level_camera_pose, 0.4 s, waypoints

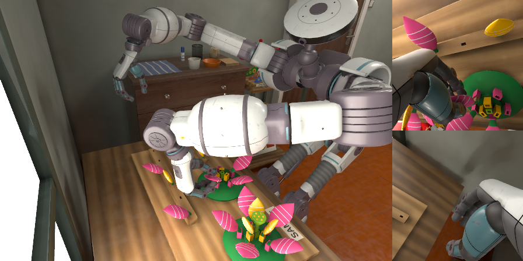R -237 388 966, 31 94 15, -85 34 -40, 40, tips 21 28 153, 33 88 154, 9 88 154. L 52 526 607, 74 47 47, 18 -82 54, 9, tips 21 -41 154, 34 -70 154, 9 -71 154. Base. Camera 633, 1 50 86, 100 -2 0
R441597491531594515415534460040t500500500i500500500m500500500 L513631402574547547518418554009t500500500i500500500m500500500 B500500500

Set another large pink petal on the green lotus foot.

Rt500499500 L513635402574548547518419555006t500498500i500501500m500500501
